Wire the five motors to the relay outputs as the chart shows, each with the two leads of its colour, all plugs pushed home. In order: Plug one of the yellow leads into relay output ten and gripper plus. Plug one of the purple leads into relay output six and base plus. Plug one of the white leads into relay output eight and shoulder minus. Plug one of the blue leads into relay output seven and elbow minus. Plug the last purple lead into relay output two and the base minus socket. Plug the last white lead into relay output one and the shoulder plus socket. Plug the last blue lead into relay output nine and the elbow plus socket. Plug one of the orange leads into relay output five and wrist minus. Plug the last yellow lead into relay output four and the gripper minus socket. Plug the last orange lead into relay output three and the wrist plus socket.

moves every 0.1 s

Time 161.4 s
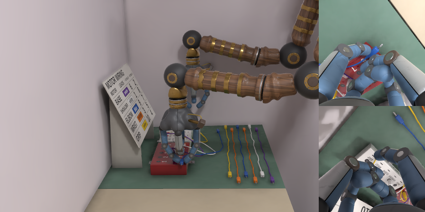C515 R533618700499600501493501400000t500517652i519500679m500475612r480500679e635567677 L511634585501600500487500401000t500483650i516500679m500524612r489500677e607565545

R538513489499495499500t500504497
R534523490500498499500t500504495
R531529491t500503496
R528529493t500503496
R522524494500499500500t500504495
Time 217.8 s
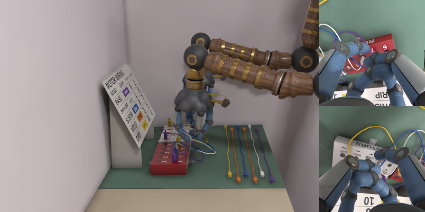C515 R533619677491599490450486414000t500512660i520500679m500475613r481500679e641570667 L523619597494599513527514405000t500491663i520500679m500525613r480500679e621569547

R519497503505484496500 L518497491494516498500t500497496
R519498503505484496500t500499501 L518498491494516498500
R521499503505484497500t500499501 L519499490494516498500
R529503505504488498500t500501500 L526503486495512499500
R537506506503492498500t500503497 L534507481497507499500
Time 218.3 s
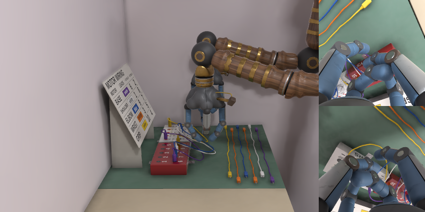C515 R545619680498600497477497403000t500509663i520500679m500475613r481500679e648571665 L534619591499600503499503400000t500489660i520500679m500525613r480500679e628571546

R544510508t500504496 L540510478498504500500
R546513509501498499500t500503496 L542513477499502500500
R547515509501498499500 L542515477499502499500
R546516509501498499500 L542516478499502499500t500499500
R545516509501498499500 L541516477499502500500
